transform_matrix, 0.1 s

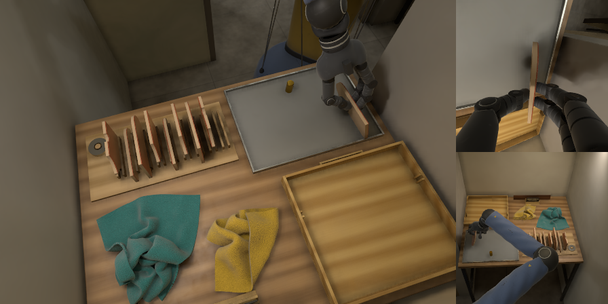R 651 295 89, -1 52 -85, -70 60 38, 3, tips 0 -14 176, 15 12 178, -15 12 178. Base. Camera 1184 265 711, -36 -25 -90, -52 85 -3
matrix: -0.710 -0.704 -0.014 0.651 -0.607 0.602 0.519 0.295 -0.357 0.377 -0.855 0.089; gripper: 0.003; thumb: 0.000 -0.014 0.176; index: 0.015 0.012 0.178; middle: -0.015 0.012 0.178
base: 0.000 0.000 0.000

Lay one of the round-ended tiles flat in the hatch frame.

matrix: -0.711 -0.703 -0.015 0.651 -0.608 0.604 0.516 0.295 -0.353 0.376 -0.856 0.089; gripper: 0.000; thumb: 0.000 -0.013 0.176; index: 0.015 0.018 0.177; middle: -0.015 0.018 0.177
